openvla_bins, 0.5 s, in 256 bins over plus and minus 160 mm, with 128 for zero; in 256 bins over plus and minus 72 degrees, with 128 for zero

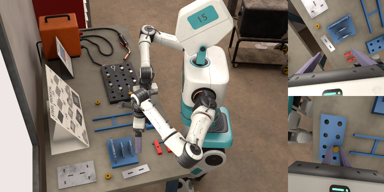R 6 75 1827, -1 75 66, -97 16 -19, 25. L -19 198 1479, -1 75 66, 8 -66 75, 128. Base. Camera 1308, 2 -75 -66

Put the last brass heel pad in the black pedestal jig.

125 90 104 128 128 128 24 128 128 128 128 128 128 255 128 128 128
